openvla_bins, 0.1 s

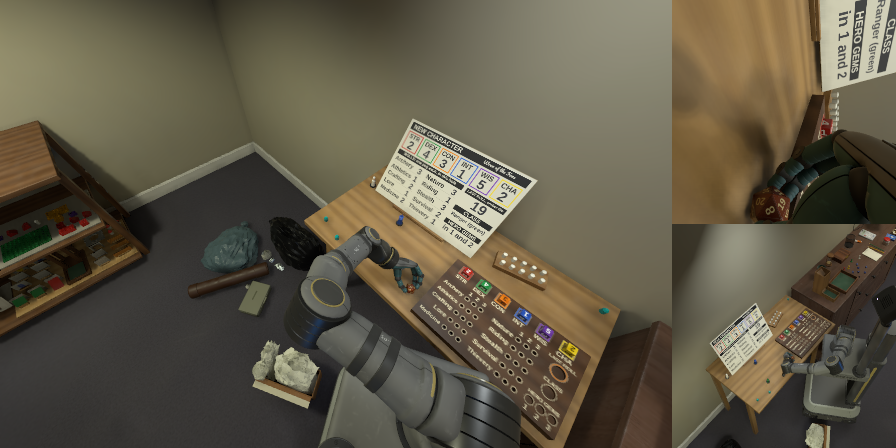R 221 188 755, 26 94 22, 92 -31 24, 24, tips 13 21 104, 20 57 106, 5 57 105. Base. Camera 1483, 0 -61 -80

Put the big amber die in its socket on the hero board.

128 125 124 128 128 128 26 128 128 128 128 127 127 128 127 127 128 128 128
